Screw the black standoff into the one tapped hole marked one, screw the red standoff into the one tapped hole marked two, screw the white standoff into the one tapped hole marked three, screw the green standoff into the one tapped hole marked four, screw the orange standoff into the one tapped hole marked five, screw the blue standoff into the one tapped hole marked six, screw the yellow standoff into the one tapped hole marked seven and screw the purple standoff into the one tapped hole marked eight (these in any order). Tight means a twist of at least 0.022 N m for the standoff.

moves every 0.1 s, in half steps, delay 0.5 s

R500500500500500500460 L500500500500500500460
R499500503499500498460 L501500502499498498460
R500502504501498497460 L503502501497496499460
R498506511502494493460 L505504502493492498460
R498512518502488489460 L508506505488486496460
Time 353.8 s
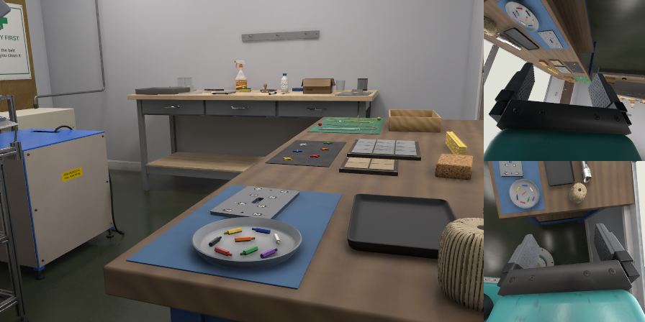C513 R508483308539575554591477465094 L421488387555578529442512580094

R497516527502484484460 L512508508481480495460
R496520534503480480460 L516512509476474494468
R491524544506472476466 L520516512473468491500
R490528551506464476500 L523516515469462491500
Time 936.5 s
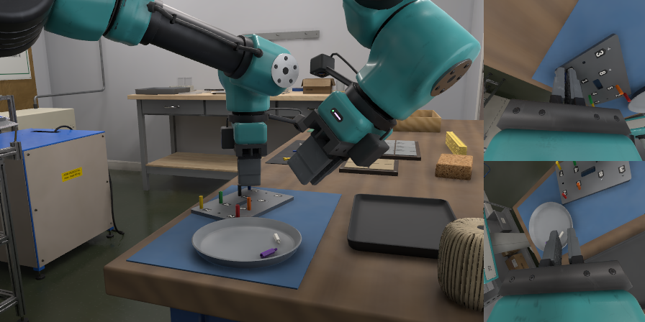C513 R517537381439573530565524572014 L500553433500600500500500400005

L500500500500604500500
L500500500500606500500
L500500500500606500500
L500500500500604500500
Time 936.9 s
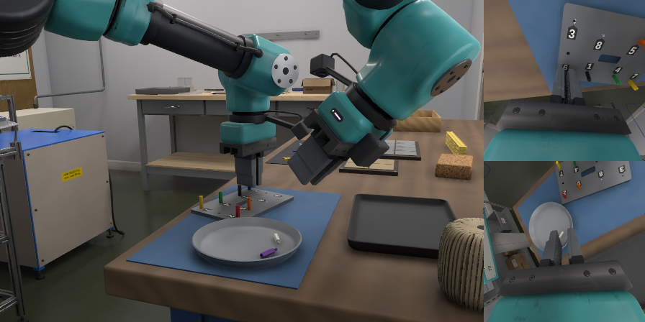C513 R517537381439573530565524572014 L499553433500600500428500430005

L500500500500594500500
L500500500498570501500
L500500500498544501500
L500500500500520500500
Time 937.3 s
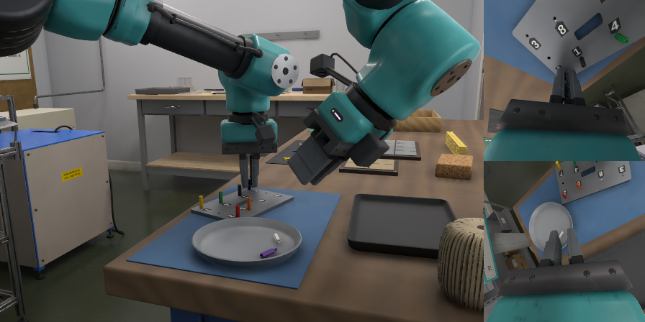C513 R517537381439573530565524572014 L499553433500600501400500503005

hold
hold
L500500500500482500510
L500500500500460500507
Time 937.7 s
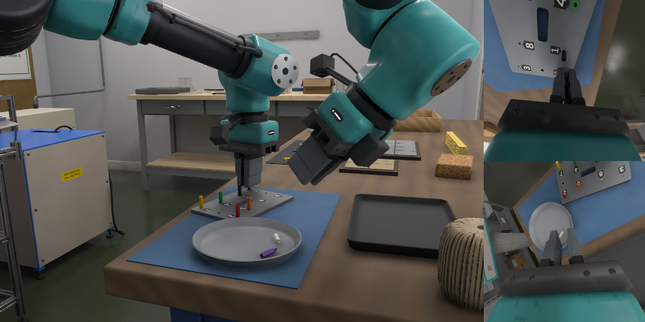C513 R517537381439573530565524572014 L499553433500600501421500561005

L500500500500434500500
L500500500500410500500
L500500500500400500500
L500500500500398500500
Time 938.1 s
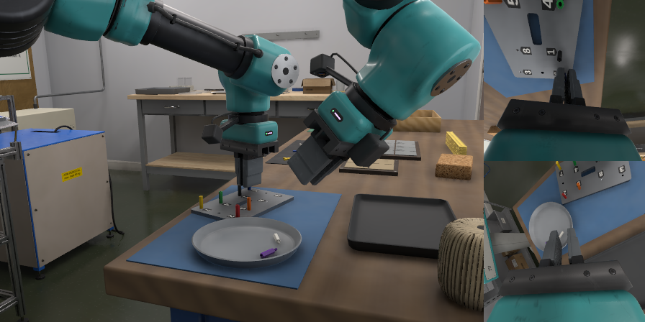C513 R517537381439573530565524572014 L499553433500600500430500571005

L500500500502398499500
L500500500502396499500
L500500500500396500500
L500500500500398500500
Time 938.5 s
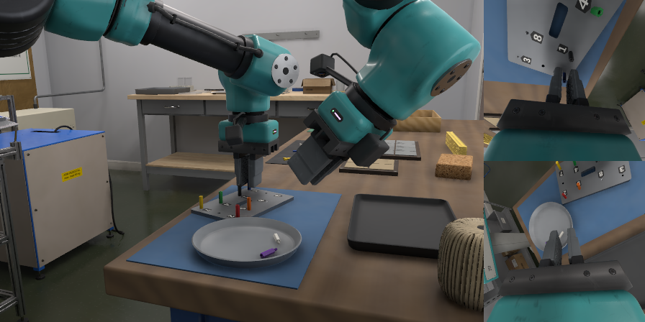C513 R517537381439573530565524572014 L499553433500600500408500540012

L500500500500396500500
L500498500500398500500
L500500500500400500500
L500500500500396500500
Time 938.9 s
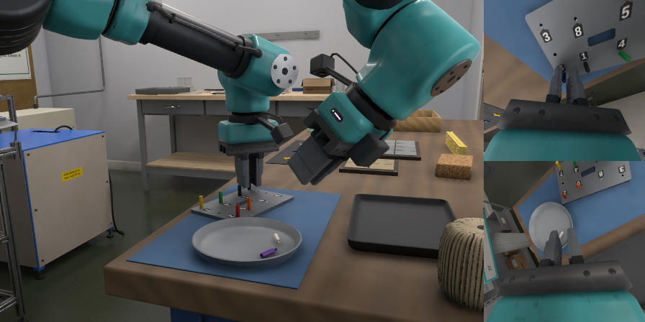C513 R517537381439573530565524572014 L499553433500600501411501455012

L500500500500398500500
L500500500500398500500
L500500500500396500500
L500500500500398500500
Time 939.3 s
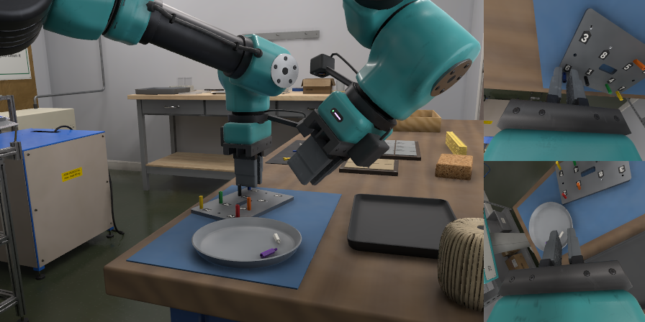C513 R517537381439573530565524572014 L499553433500600501468501405012

L500500500500398500500
L500500500500398500500
L500500500500396500500
L500500500500398500500
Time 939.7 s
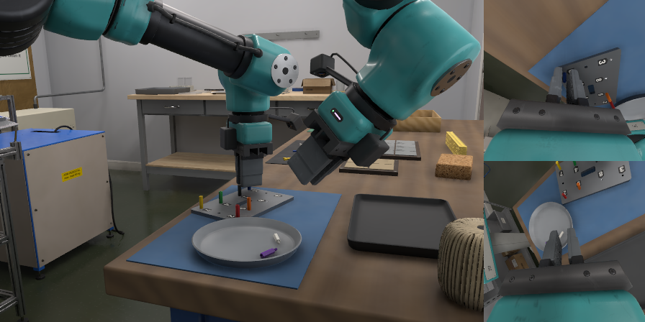C513 R517537381439573530565524572014 L499553433500600500544500410012

L500500500500398500500
L500500500502398499500
L500500500502402499500
L500500500500422500500
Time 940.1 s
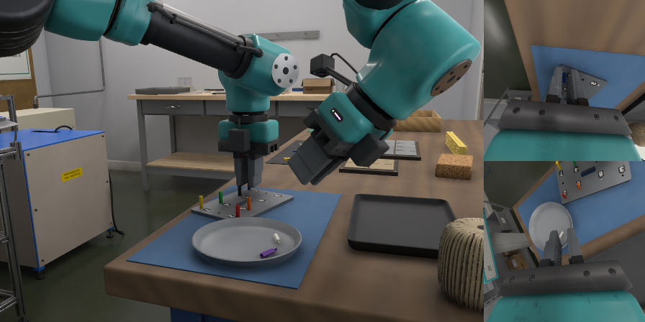C513 R517537381439573530565524572014 L499553433500600500594500467012

L500500500500448500500
L500500500500472500500
hold
hold
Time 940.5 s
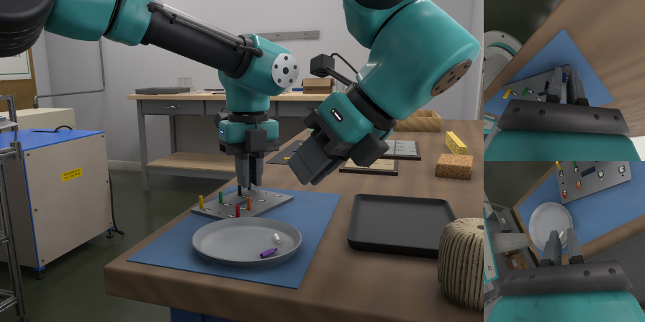C513 R517537381439573530565524572014 L499553433500600500590500543012

L500500500500500500496
hold
L500500500500500500497
L500500500500500500497
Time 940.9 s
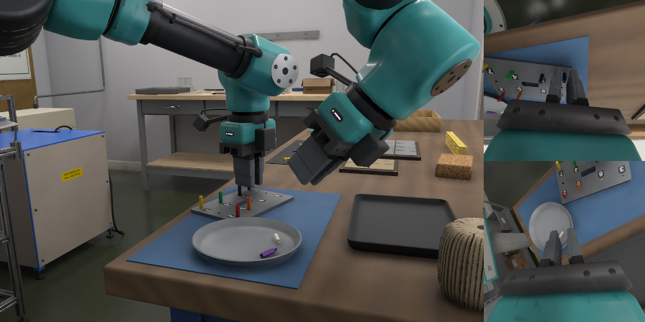C513 R517537381439573530565524572014 L499553433500600501565500576012

hold
hold
L500500500500500500504
hold
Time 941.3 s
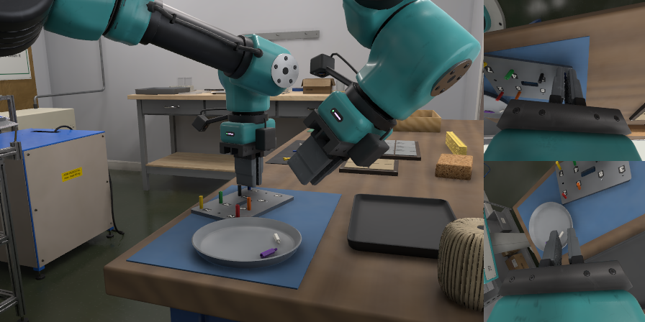C513 R517537381439573530565524572014 L499553433500600500563500578006

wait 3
L500502500500518500500
L500502500500538500500
L500502500500560500500
L500502500500574500500
L500502500500580500500
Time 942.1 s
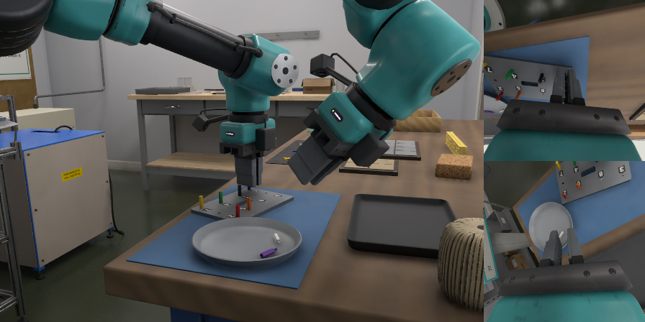C513 R517537381439573530565524572014 L499553433500600500563500578004

L500502500498582501500
L500502500498584501500
L500502500500582500500
L500502500500582500500
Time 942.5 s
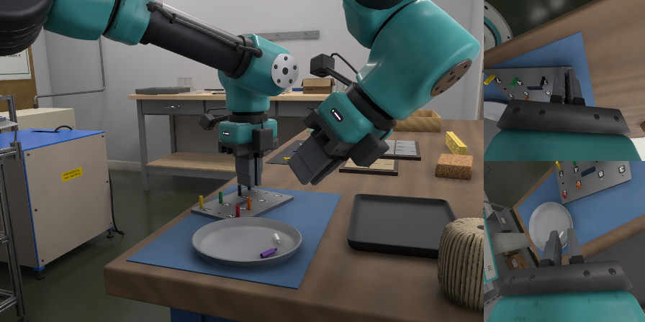C513 R517537381439573530565524572014 L499553433500600501577500564004

L500502500500582500500
L500502500500584500500
L500502500500582500500
L500502500500582500500
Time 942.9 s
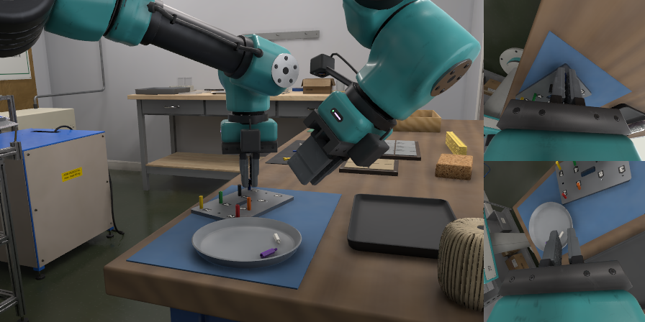C513 R517537381439573530565524572014 L500553433500600500600500500004

L500502500500580500500
L500502500500566500500
L500502500500550500500
L500502500500542500500
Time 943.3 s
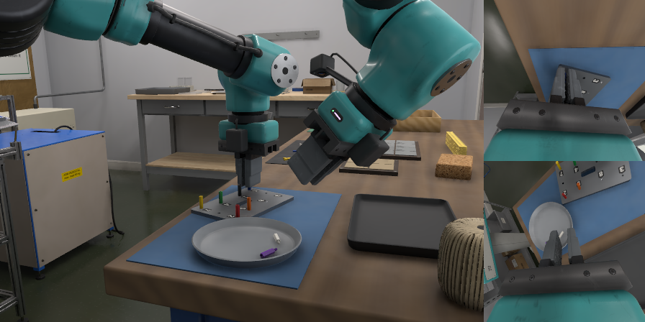C513 R517537381439573530565524572014 L500553433500600500585500447004

L500502500500540500500
L500500500500488500500
hold
hold
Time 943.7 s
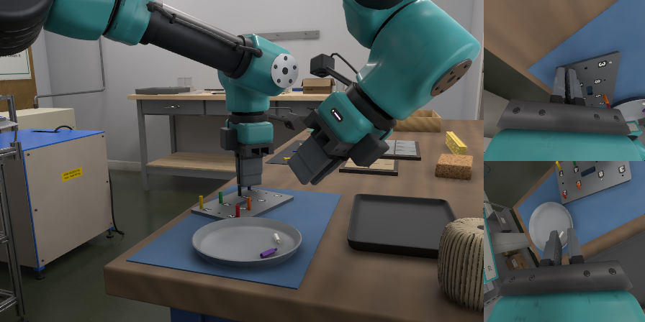C513 R517537381439573530565524572014 L499553433500600500535500407004

hold
hold
L500502500500508500500
L500502500500518500500
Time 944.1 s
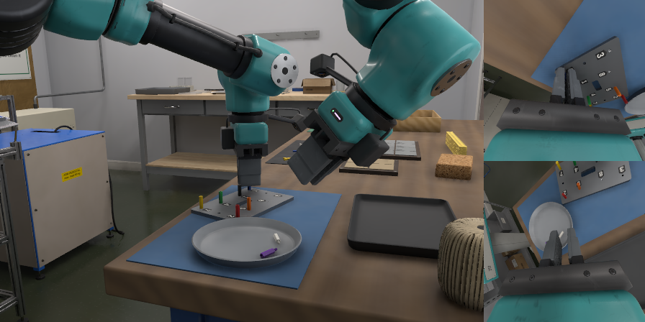C513 R517537381439573530565524572014 L499553433500600500521500402005

L500502500500520500500
L500502500500520500500
hold
hold
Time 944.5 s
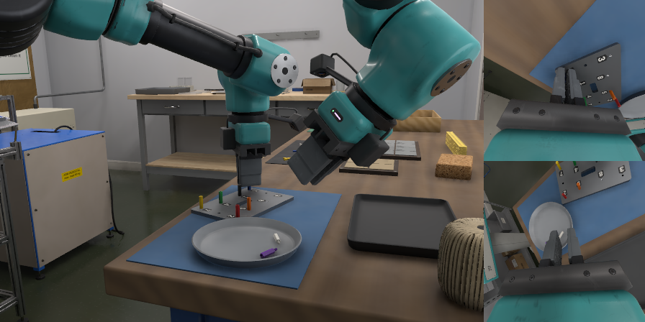C513 R517537381439573530565524572014 L499553433500600500525500403004

L500502500500502500500
hold
hold
L500502500500508500500
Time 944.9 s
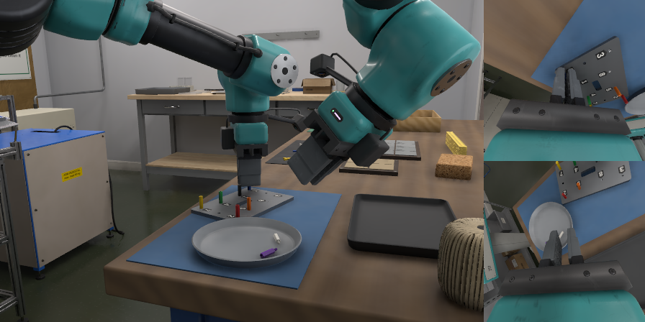C513 R517537381439573530565524572014 L499553433500600500512500401005

L500502500500518500500
L500502500500522500500
L500502500500520500500
L500502500500512500500
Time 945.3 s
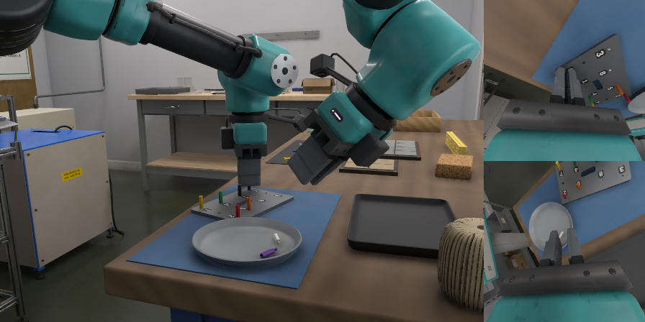C513 R517537381439573530565524572014 L499553433500600500510500401005

hold
hold
L500502500500500500510
L500502500500500500508
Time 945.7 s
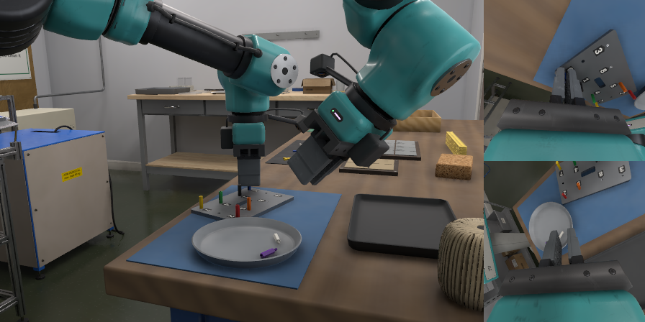C513 R517537381439573530565524572014 L499553433500600500500500400005

hold
hold
L500494500
L500484500
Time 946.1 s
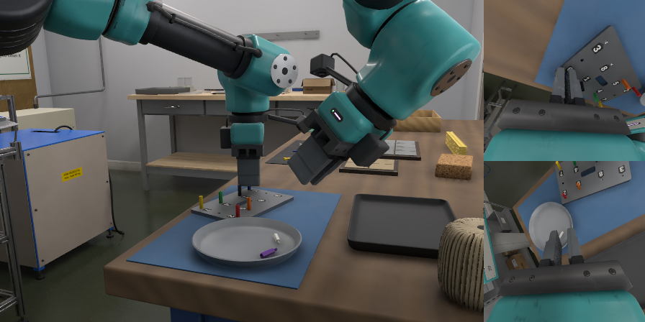C513 R517537381439573530565524572014 L499553433500600500495500400005

R499500498501498497500 L500474500
R497500497505494492500 L499466498499498498500
R494500496511488483500 L498466490498490494500
R492502490515480473500 L495474481497476486500
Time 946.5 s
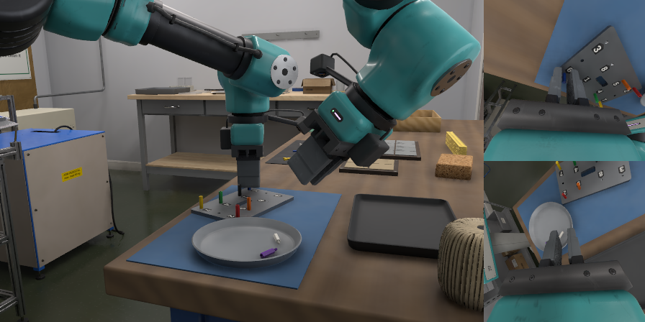C513 R517537381439573530565524572014 L499553433500600500495500400013

R490504485520470462500 L492478469493460477509
R487504482524460450500 L489476459490446468500
R483502479523452444500 L487476449484438463500
R481502477520448441500 L484474446477436462500
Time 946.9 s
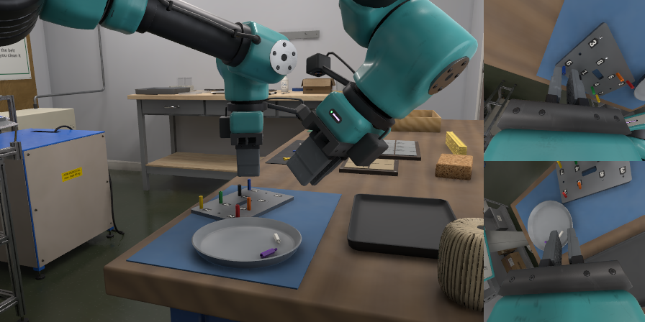C513 R516537380441575530563520575014 L499547433502600500496500400013

R483504479516446440500 L484474446470436460500
R482502477509442441500 L483470444465436460500
R483502479504446445500 L487474449465444464500
R484502480500450451500 L489478459468454472500
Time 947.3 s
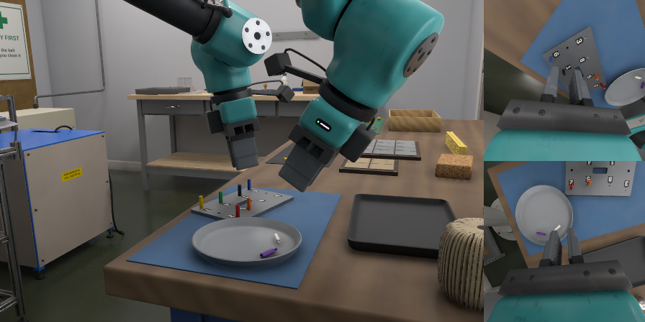C513 R514538377459586530542489590014 L498542425522598498529492405022

R487504482497454454500 L489482466469464475500
R489512483494456457500 L492484473476474481500
R489520483491458461500 L495490482484482487500
R490530485491462465500 L498496490488490492500
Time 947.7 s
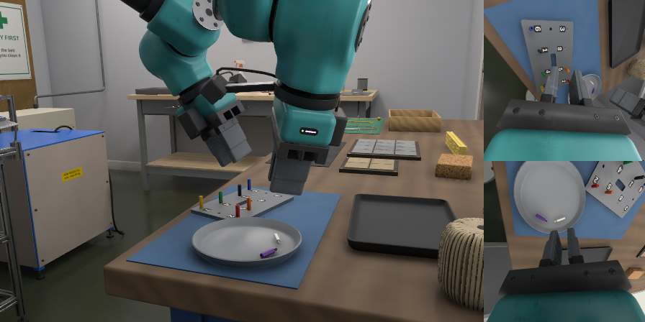C513 R510538372487595528492471595014 L494536413551586495562459433022

R491534488491468471500 L499498496494496496500
R495538491494478479500
R497536497498488488500
R500528500499494496500
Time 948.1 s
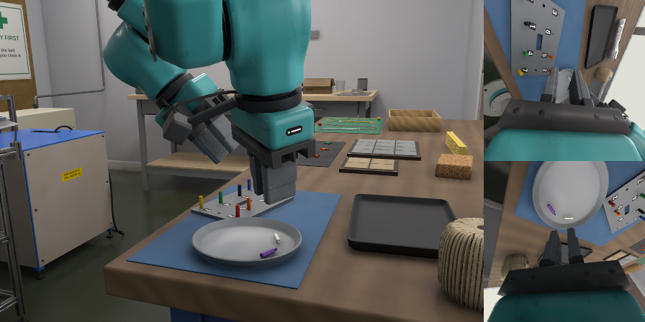C513 R507540368510597524451484586014 L492532406566575494567438459022

R500516500
R502506499
R500502500
hold
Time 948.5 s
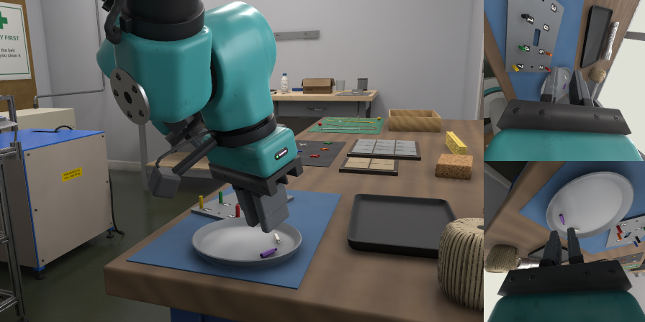C513 R505547365524595522433499574014 L492532405568573493566434464022

R500500500
hold
hold
hold
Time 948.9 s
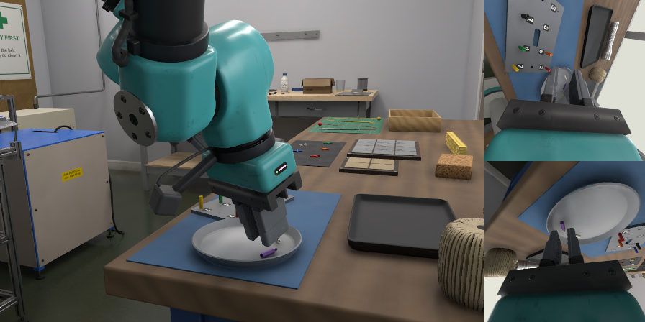C513 R505551365524595522432500573014 L492532405568573493566434464022

R503502501
R504504505
R507506506
R507508506
R507508506
R505508507
R507508506
R507506506
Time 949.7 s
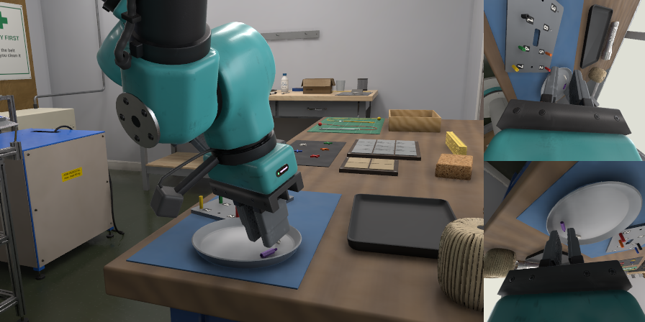C513 R506551366524595522432500573014 L492532405568573493566434464022

R506506504
R504506505
R504504505
R501504504
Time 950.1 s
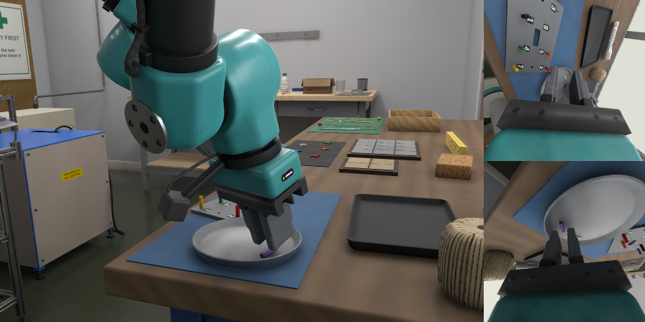C513 R507553367524595522432500573014 L492532405568573493566434464022

R501504502
R499504503
R499502503
R499502503
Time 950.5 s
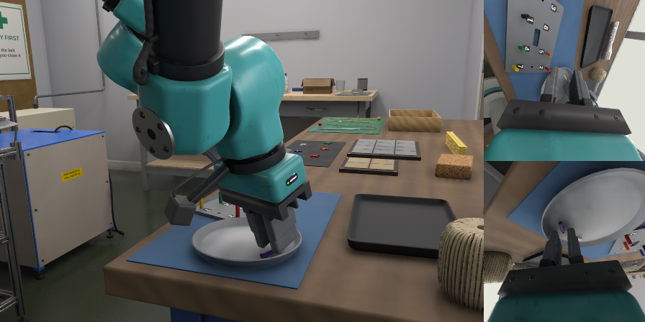C513 R508554368524595522432500573014 L492532405568573493566434464022

R499504503
hold
R500502500
R500500500
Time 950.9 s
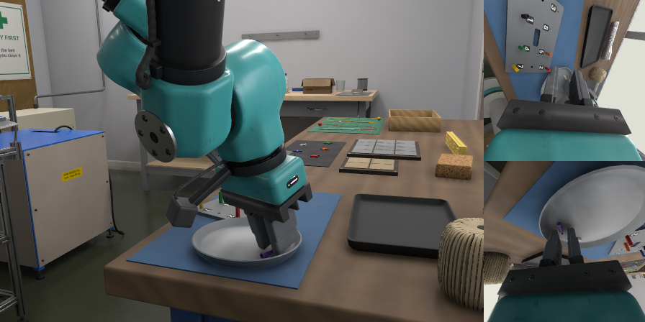C513 R508555369524595522432500573014 L492532405568573493566434464022

hold
hold
hold
hold
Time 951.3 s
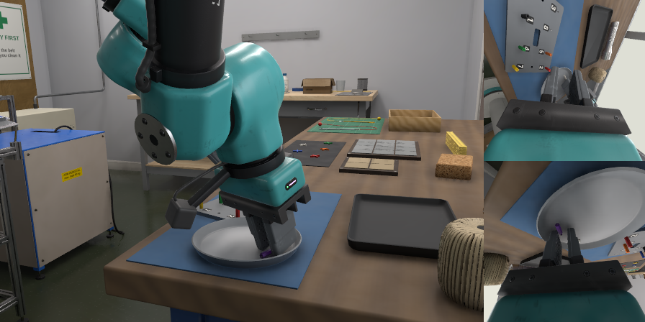C513 R508556369524595522432500573014 L492532405568573493566434464022

hold
hold
R500500500500500500486
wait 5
R500490500
R501478502500502500500
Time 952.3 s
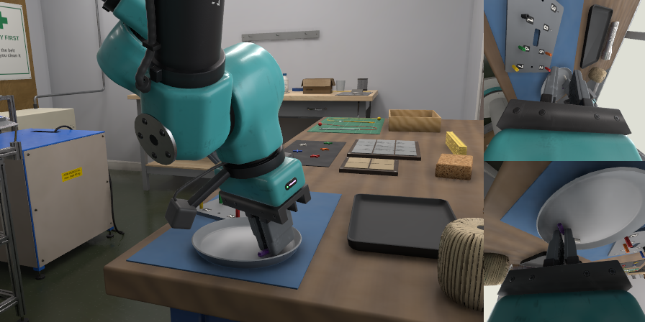C513 R508556369524595522432500573005 L492532405568573493566434464022

R500466504501506504500
R498462507504510511500
R498464511508520521500
R500474517509532529500
R500486522509538535500
R497494525508540538500
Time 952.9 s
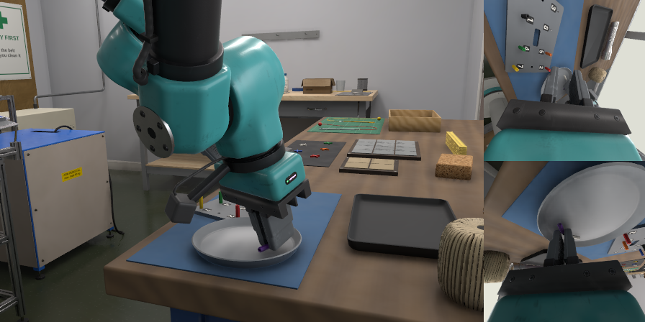C513 R508553370524595522432500574005 L492532405568573493566434464022

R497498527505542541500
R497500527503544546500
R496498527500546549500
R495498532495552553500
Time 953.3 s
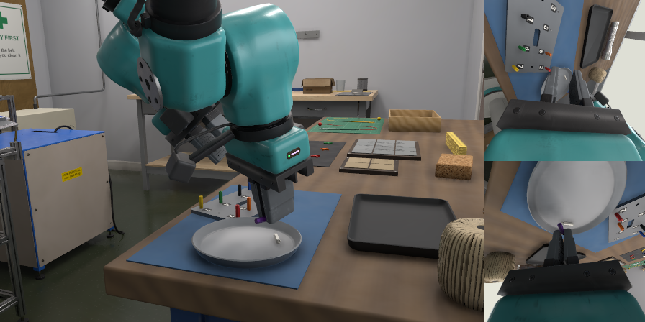C513 R508547371516596524442490581005 L492532405568573493566434464022

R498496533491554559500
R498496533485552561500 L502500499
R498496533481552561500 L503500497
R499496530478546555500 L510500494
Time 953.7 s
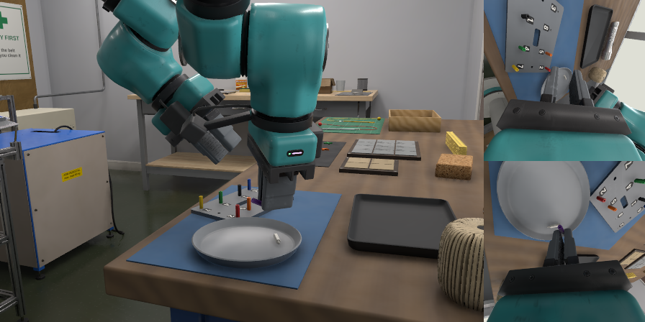C513 R508545377495596527476473593005 L492532405568573493566434464022

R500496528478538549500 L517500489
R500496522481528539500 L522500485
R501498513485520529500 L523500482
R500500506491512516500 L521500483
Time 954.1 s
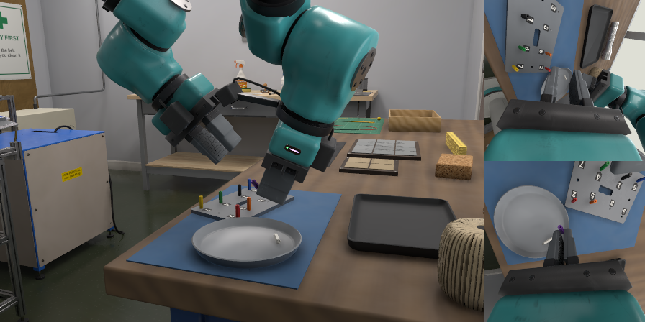C513 R507545384468590530524477594005 L492532405568573493566434464022

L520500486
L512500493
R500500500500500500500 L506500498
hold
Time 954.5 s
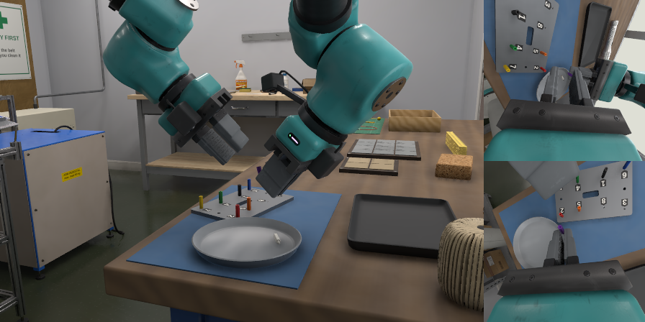C513 R507544391443576531558511581005 L496532403568573493566434464022

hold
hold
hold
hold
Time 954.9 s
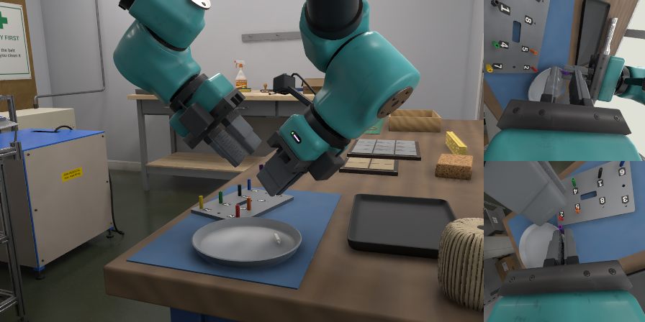C513 R507544392439573531561519577005 L500532400568573493566434464022

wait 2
L502500499
L504502500502500499500
L509506501
L511510500502500499500
L510512498502500499500
L510514498
L513512499
L511510500
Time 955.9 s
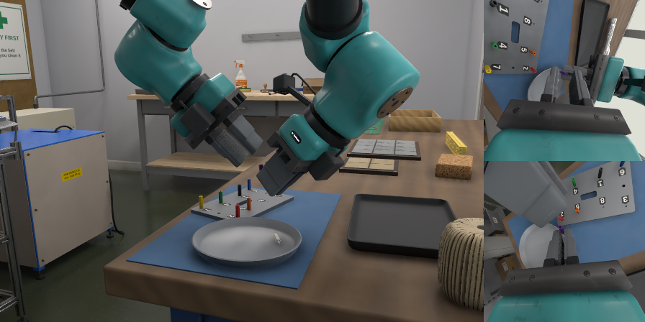C513 R507544392439573531561519577005 L500532400569572493566434464022

L506508500
L504506499
L504502499
hold
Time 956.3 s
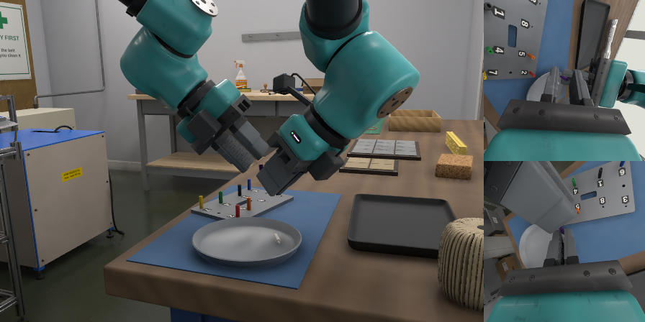C513 R507544392439573531561519577005 L503535400569572494566434463022

hold
L500500500500500500478
hold
hold
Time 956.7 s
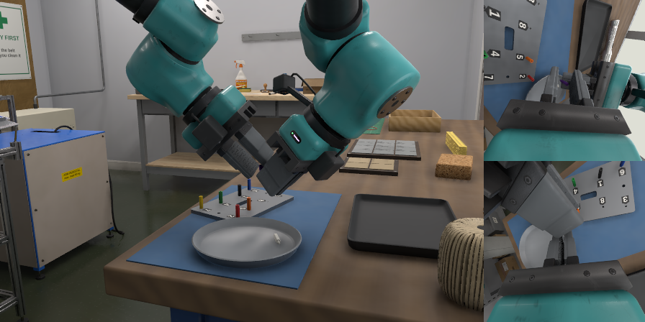C513 R507544392439573531561519577005 L504536400569572494566434463022

R502498499
hold
hold
hold
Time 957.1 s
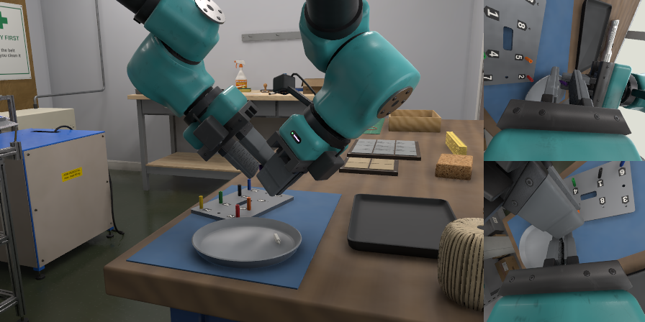C513 R507544392439573531561519577005 L505536400569572494566434463016

hold
R500498500501500502510
R500498500501500502509
L500502500
hold
R504500499
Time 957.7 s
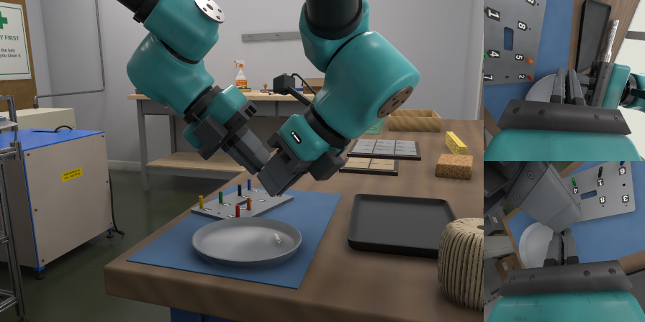C513 R507544392439573531561519577005 L504536400569572494566434463004

R510500494
R526492477 L501500504505504502500
R545476455 L504502511516512502500
R559460437 L508502521531526507500
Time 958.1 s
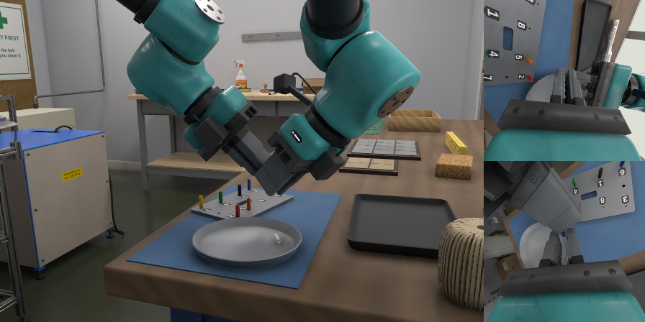C513 R507543392439573531561519577014 L504536400569572494566434463004

R566452425 L513504534547544512500
R555458436493508503500 L516508541558554516500
R532476462482520509500 L515512546561560519500
R512490487468536517500 L516518541555558520500
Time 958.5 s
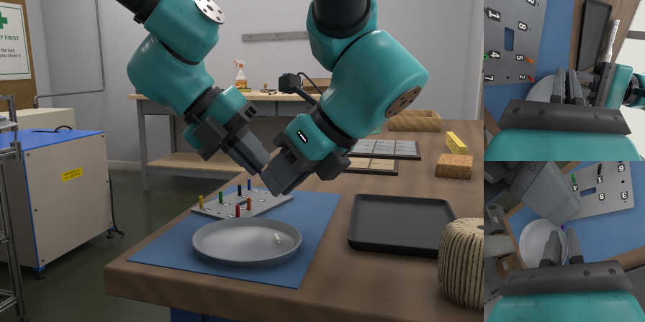C513 R510543389439573531561519577014 L504536400568573494566435461004

R505496496454554524500 L515526539550556519500
R502500499448562526500 L511530530538544515500
R500500500450558526500 L505532519521524509500
R500500500462544519500 L501528508508510503500
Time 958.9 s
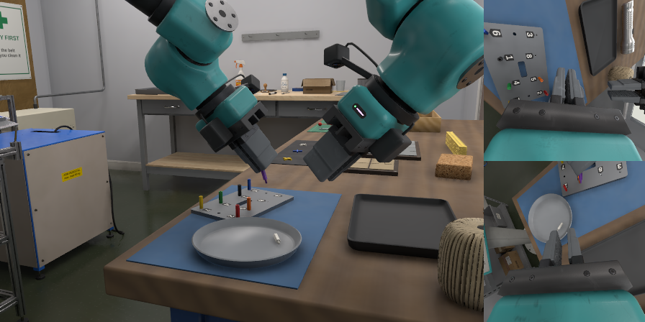C513 R522533375439573531563521575014 L507538407561579500553459425004

R498500501482524509500 L501520502
R500500500493508503500 L500510500
R500500500
R500500500500500500500 L500502500
